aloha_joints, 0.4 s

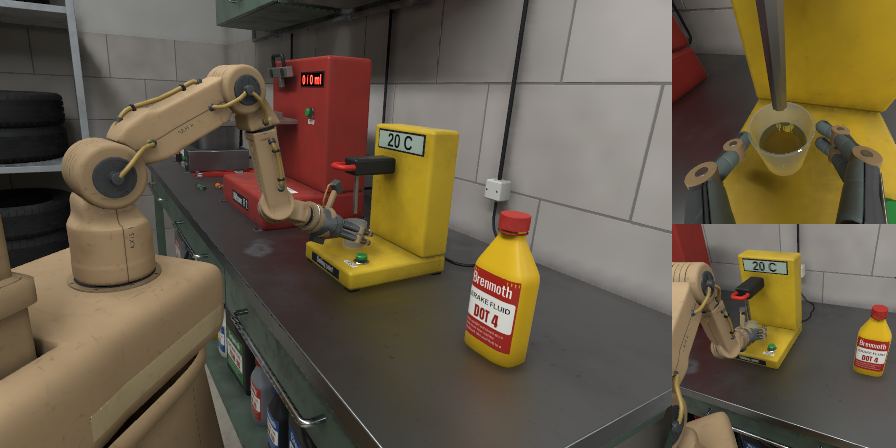R joints 31 53 114 17 -62 107, 476 -251 954, 78 -48 -40, -52 -85 0, 64, tips 0 -40 122, 10 38 123, -10 38 123. Torso joints 491. Camera -411 -453 1244, 92 25 -29, 28 -96 4
[0.539, 0.927, 1.982, 0.300, -1.079, 1.859, 0.60, 0.000, -0.040, 0.122, 0.010, 0.038, 0.123, -0.010, 0.038, 0.123, 0.491]

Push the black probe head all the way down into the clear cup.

[0.540, 0.922, 1.999, 0.304, -1.094, 1.864, 0.64, 0.000, -0.042, 0.122, 0.010, 0.040, 0.123, -0.010, 0.040, 0.123, 0.491]
